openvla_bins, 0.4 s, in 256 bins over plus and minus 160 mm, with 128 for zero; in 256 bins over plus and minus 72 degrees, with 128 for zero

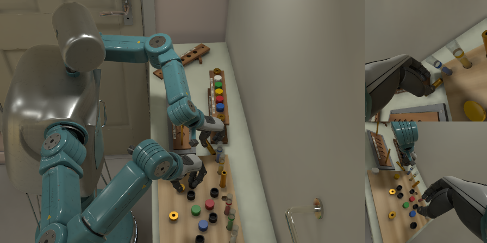R 9 164 1045, -1 70 72, 80 -42 42, 24, tips 15 27 124, 21 66 126, 4 67 126. L 95 69 1338, -2 62 78, -90 32 -28, 25, tips 15 -27 125, 21 -66 125, 4 -66 125. Base. Camera 1066, 0 -70 -72

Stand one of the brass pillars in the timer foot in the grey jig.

128 128 128 128 128 128 64 128 128 128 128 128 128 128 128 128 131 142 145 129 128 129 65 128 128 128 128 128 128 128 128 128 128 128 128
